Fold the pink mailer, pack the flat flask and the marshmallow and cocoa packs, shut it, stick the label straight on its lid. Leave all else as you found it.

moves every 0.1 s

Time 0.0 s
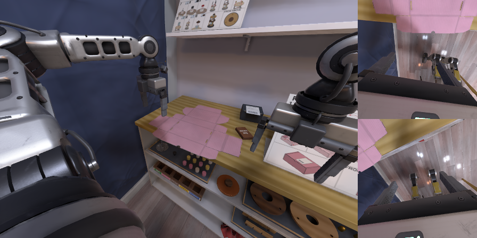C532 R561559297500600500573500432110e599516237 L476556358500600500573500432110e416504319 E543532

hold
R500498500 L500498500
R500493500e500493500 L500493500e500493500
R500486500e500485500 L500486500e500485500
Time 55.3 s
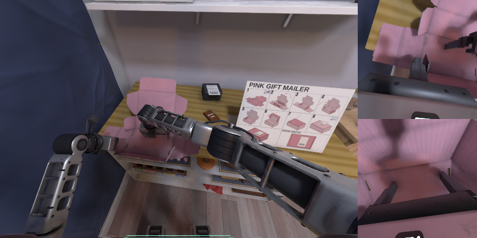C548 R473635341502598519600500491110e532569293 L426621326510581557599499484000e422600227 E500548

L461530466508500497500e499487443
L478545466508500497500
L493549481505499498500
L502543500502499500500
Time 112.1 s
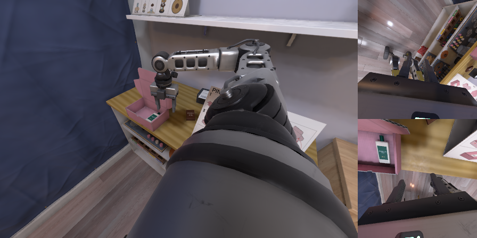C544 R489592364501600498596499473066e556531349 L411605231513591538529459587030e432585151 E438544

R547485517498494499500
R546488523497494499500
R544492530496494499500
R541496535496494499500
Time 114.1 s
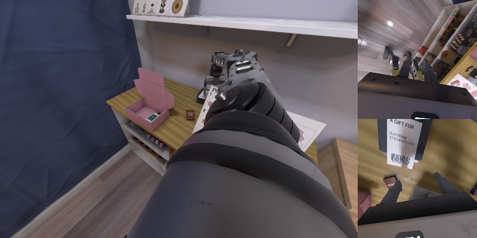C544 R555607418502600495600497497086e552538350 L411605231513591538529459587030e432585151 E438544

R500500500 B500500499
B493500490
B481500473
R503500499 L502499500 B468501455
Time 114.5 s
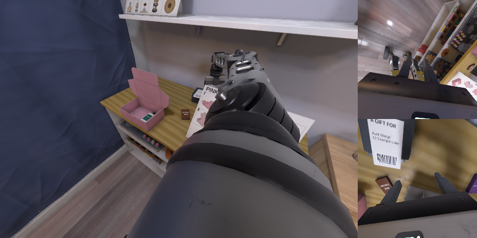C544 R556607418503600495600497497086e553538350 L411606231514591538529459587030e433585150 E438544

R505500499 B459502443
B454503438
L500500500 B456503439
B463502448
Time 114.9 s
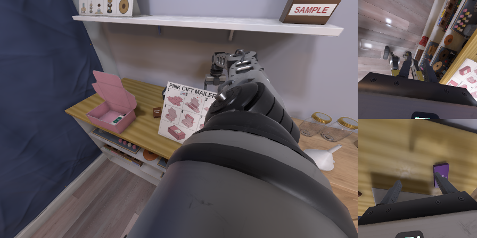C544 R556607418502600495600498497086e547538352 L411605231513591538529460587030e431585150 E438544

B474501463
L498501500 B488500483
R497500501
R496500501 L498501499
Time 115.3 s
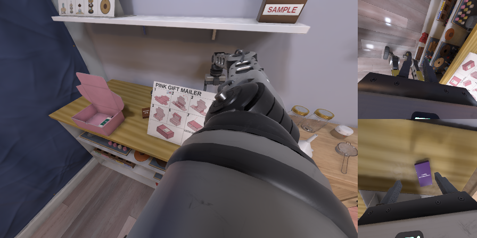C544 R556607418502600495600498497086e552538350 L411605231513591538529460587030e432585151 E438544

hold
hold
hold
hold
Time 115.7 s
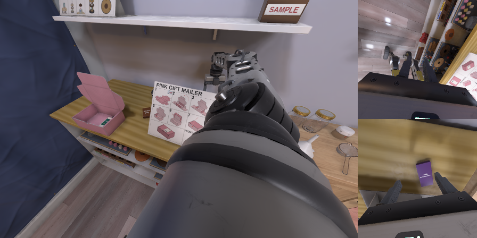C544 R555607418503600495600497497086e552538350 L411605231513591538529459587030e432585150 E438544

R504507493503500500500
R508515483505500501500
R512518476505500501500
R511519476505500501500e516470489
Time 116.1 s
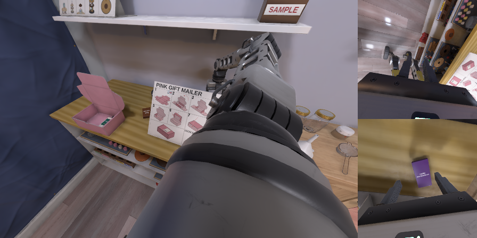C544 R558612413502600501600498497086e560527347 L411605231513591538529459587030e432585151 E438544

R511520477506500501500e515478489
R511519478506500502500
R508512485
R503504494501500500500
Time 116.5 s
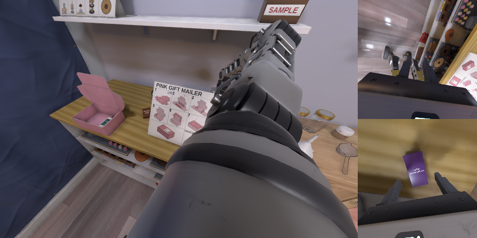C544 R562620404500600508600500497086e564520343 L411606231513591538529459587030e432585150 E438544

hold
hold
hold
hold
R500517502
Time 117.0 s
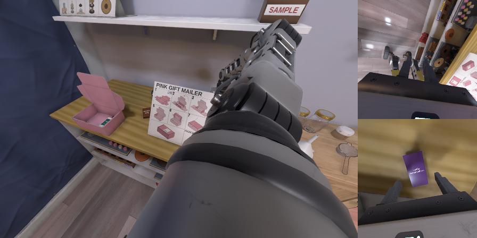C544 R563620404501600509600500497086e565519343 L411606231513591538529459587030e432585150 E438544

R500532503500499500500
R499537503
R500530503
R500522502
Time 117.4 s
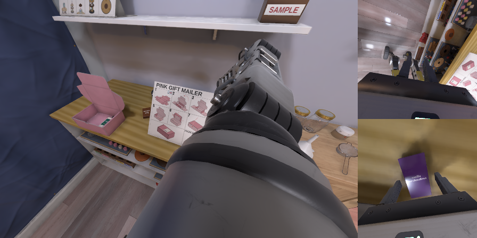C544 R562634405500600508600500498086e560530346 L411606231513591538529459587030e432585150 E438544

R501515501500500500497
R501508501500500500496
hold
R500500500500500500497
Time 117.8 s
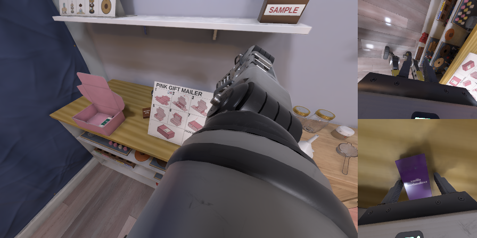C544 R563637405500600508600500498082e559534347 L411606231513591538529459587030e432585150 E438544

hold
R500500500500500500497
hold
R500500500500500500497
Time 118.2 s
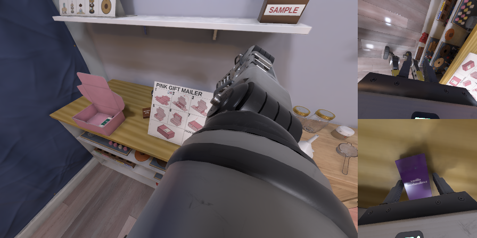C544 R563637405500600508600500498076e559534347 L411606231513591538529459587030e432585150 E438544

hold
R500500500500500500497
hold
R499500500500500500497
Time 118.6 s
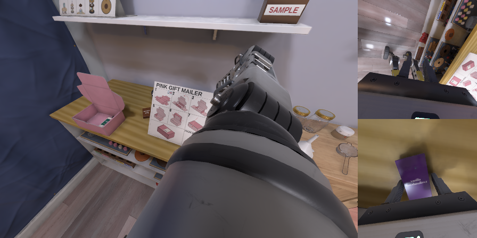C544 R563637405500600508600500498067e559534347 L411606231513591538529459587030e432585150 E438544

hold
R500500500500500500497
hold
R500500500500500500497
